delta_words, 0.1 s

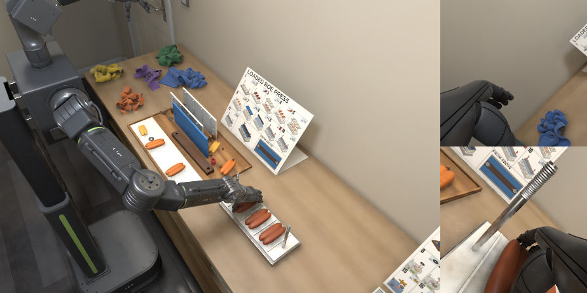R 100 1029 715, 0 100 1, 81 0 58, 81, tips 12 -17 99, 18 95 101, 4 95 103, -10 87 102, -24 86 87. L -362 629 1440, 17 98 9, -86 20 -46, 81, tips 13 10 103, 18 -89 104, 3 -90 105, -11 -90 102, -24 -88 86. Base. Camera 1082, 0 71 70, 100 0 0

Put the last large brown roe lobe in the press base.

R down 2 tipaway 0t499504501i500495502m500496501r500500500l500500500 L right 0 B500500500
